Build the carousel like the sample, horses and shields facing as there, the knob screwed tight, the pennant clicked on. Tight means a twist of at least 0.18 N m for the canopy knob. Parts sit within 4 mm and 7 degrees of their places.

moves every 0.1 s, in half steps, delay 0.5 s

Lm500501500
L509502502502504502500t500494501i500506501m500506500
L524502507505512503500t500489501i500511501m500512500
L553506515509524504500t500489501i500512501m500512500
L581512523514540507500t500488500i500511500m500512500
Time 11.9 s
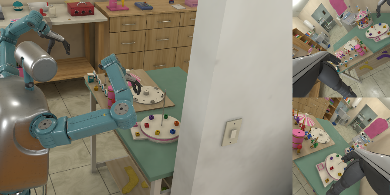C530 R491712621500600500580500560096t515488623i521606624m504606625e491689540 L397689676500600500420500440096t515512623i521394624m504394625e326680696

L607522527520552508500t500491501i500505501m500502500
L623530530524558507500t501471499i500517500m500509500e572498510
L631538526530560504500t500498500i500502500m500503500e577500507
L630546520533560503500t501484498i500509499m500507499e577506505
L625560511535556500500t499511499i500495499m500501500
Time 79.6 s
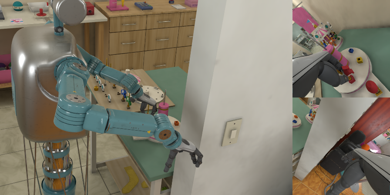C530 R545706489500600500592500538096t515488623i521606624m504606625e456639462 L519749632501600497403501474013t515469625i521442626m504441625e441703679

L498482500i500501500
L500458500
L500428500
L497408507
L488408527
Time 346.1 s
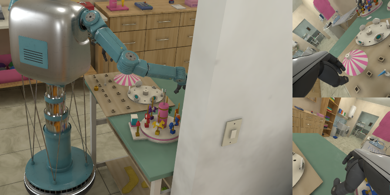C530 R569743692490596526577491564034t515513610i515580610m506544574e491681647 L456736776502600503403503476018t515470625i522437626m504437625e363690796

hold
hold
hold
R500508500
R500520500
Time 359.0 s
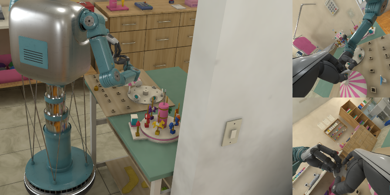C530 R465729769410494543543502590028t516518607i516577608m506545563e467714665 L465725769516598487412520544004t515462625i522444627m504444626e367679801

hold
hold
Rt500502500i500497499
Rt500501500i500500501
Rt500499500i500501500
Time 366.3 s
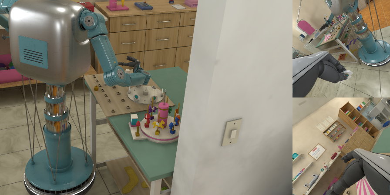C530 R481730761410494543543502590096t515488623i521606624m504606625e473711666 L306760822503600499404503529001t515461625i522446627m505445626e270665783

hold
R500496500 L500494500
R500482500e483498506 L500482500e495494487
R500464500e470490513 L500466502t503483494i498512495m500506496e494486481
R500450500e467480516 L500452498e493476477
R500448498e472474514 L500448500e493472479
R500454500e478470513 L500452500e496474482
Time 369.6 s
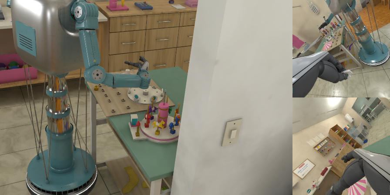C530 R498712716434494575575502566096t515488623i521606624m504606625e444700640 L356744845501600498423502564001t515461625i521446626m504445625e313660814

B501495436
B501496443
B501496450
B500497459
B500497468
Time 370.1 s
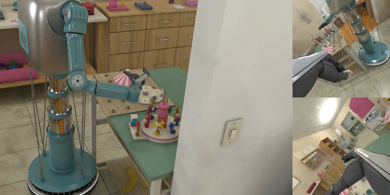C530 R499712681459494591591502541096t515488623i521606624m504606625e425700624 L400743846500600498446502584001t515461625i521446627m504444625e350660828

B500498478
B500499489
B500500495
B501500491
B502499481
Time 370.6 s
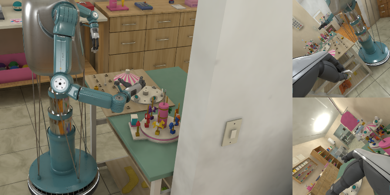C530 R494712660476494597597502524096t515488623i521606624m504606625e413700618 L426743840500600498461502592001t515461625i521446627m504444625e370660831

B502499470
B503499460
B503498451
B504498443
B504497436
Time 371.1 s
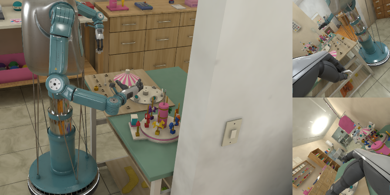C530 R491711653482494598598502518096t515488623i521606624m504606625e408700616 L435743837500600498467502594001t515461625i521446627m504444625e380660832

B505497431
B505497426
B505497423
B505497421
B506497420
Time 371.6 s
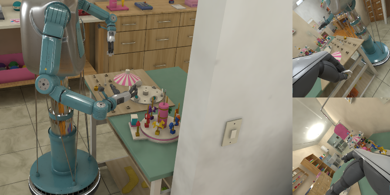C530 R484711638497494600600502503096t515488623i521606624m504606625e397700614 L456743828500600498482502598001t515461625i521446627m504444625e400660832

B506497421
B505497423
B505497427
B505497432
B504498438
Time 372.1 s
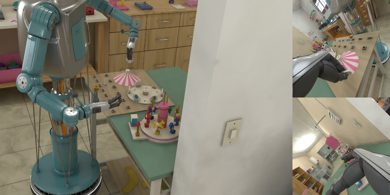C530 R463711611528494596596502472096t515488623i521606624m504606625e370700615 L495743800499600498513502599001t515461625i521446627m504444625e447660819

B503498445
B503498454
B503498463
B502499472
B501500482
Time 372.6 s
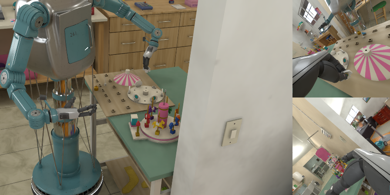C530 R441711594551494586586502449096t515488623i521606624m504606625e354700621 L519743769498600499538502593001t515461625i521446627m504444625e474660803

L500500502 B501500492
hold
hold
hold
hold
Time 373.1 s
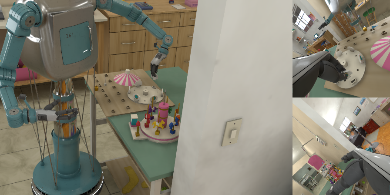C530 R423712586565494576576502435096t515488623i521606624m504606625e342700628 L531743745498600499553502585001t515461625i521446627m504444625e492660786

L497504505
L496512509502498500500
L497532507
L499548504
L498546502
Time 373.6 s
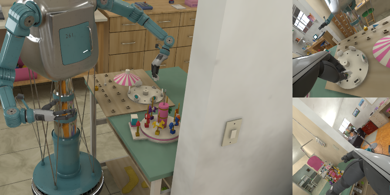C530 R423712586566494575575502434096t515488623i521606624m504606625e342700628 L531743745498600499554502584001t515461625i521446627m504444625e492660786

L500532500
L500516500500500498500
hold
hold
hold
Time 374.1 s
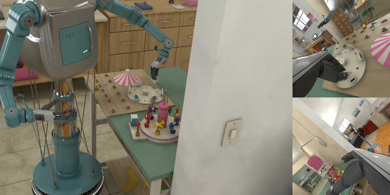C530 R423711586566494575575502434096t515488623i521606624m504606625e342700628 L531749746498600500553501585001t515461625i521446627m504444625e492664784

hold
L500500500500498500500
L502500502
L502504502500498500500
L502508500500498500500
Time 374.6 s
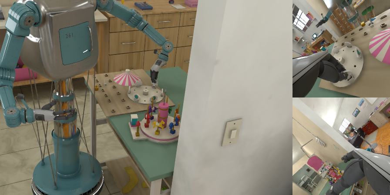C530 R423712586566494575575502434096t515488623i521606624m504606625e342700628 L531754746499600499553501585001t515461625i521446627m504444625e492667782

L500510500
L500510500
L500510500
L500510500
L500500500
hold
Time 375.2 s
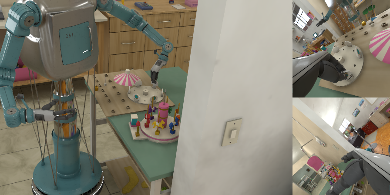C530 R423712586566494575575502434096t515488623i521606624m504606625e342700628 L531755746499600499551501586001t515461625i521446627m504444625e492668781

hold
hold
hold
hold
L500492500
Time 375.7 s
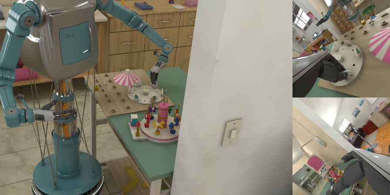C530 R423712586566494575575502434096t515488623i521606624m504606625e342700628 L531756746499600499551501586001t515461625i521446627m504444625e492668780

L498484500
L498486500
hold
hold
hold
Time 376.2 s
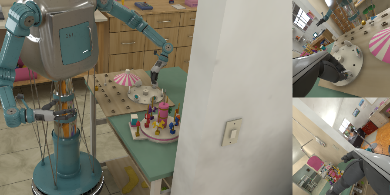C530 R423712586566494575575502434096t515488623i521606624m504606625e342700628 L531755746499600499551501586001t515461625i521446627m504444625e492668781

hold
L502502500
L502504500500498502500
L502506500
L500508500500500502500
L498510500
L500510500
